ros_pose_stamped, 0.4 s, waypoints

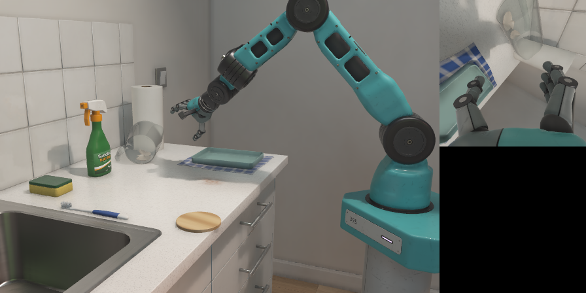R 422 -494 140, 23 -80 -56, 39 -45 80, 92, tips 0 -54 122, 19 53 123, 0 52 123, -19 53 123. Camera 848 792 395, -38 -90 -24, -92 39 0
pose: {position: {x: 0.4221, y: -0.4938, z: 0.1398}, orientation: {x: 0.852, y: 0.234, z: 0.004, w: 0.469}}
gripper: {position: 0.0917}
thumb: {thumb_x: 0.0000, thumb_y: -0.0542, thumb_z: 0.1218}
index: {index_x: 0.0193, index_y: 0.0525, index_z: 0.1234}
middle: {middle_x: 0.0000, middle_y: 0.0523, middle_z: 0.1234}
ring: {ring_x: -0.0193, ring_y: 0.0526, ring_z: 0.1235}

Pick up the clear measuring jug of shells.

pose: {position: {x: 0.4563, y: -0.5430, z: 0.1385}, orientation: {x: 0.872, y: 0.324, z: 0.051, w: 0.363}}
gripper: {position: 0.1059}
thumb: {thumb_x: 0.0000, thumb_y: -0.0672, thumb_z: 0.1193}
index: {index_x: 0.0193, index_y: 0.0676, index_z: 0.1204}
middle: {middle_x: 0.0000, middle_y: 0.0676, middle_z: 0.1204}
ring: {ring_x: -0.0193, ring_y: 0.0672, ring_z: 0.1204}
